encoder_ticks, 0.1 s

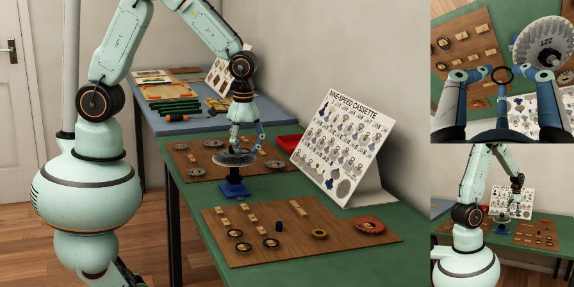R joints 35 14 117 5 44 -72, 333 -241 176, 0 0 -100, 83 55 -1, 40, tips 0 -27 146, 23 14 146, -26 15 147. Torso joints 291. Base. Camera -362 -1550 718, 40 86 -33, 91 -42 -1
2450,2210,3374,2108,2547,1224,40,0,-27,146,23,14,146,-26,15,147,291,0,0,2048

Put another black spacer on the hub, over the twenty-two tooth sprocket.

2388,2150,3417,2117,2539,1246,25,0,-25,145,21,12,145,-22,13,146,291,0,0,2048
